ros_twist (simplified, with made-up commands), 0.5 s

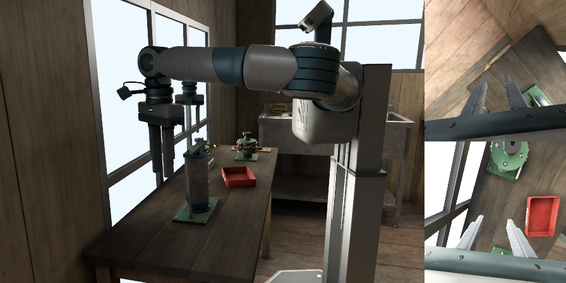R 565 -234 1041, 0 1 -100, -100 9 0, 54. L 604 462 1078, 0 0 -100, 65 -76 0, 40. Base. Camera 500 1207 1323, -2 -97 -23, -100 3 -1

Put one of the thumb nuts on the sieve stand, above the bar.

right_twist: {linear: {x: -0.053, y: -0.231, z: -0.049}, angular: {x: -0.01, y: 0.00, z: -0.02}}
right_gripper: {position: 0.054}
left_twist: {linear: {x: 0.001, y: -0.001, z: 0.000}, angular: {x: 0.00, y: 0.00, z: 0.00}}
left_gripper: {position: 0.040}
cmd_vel: {linear: {x: 0.000, y: 0.000}, angular: {z: 0.000}}
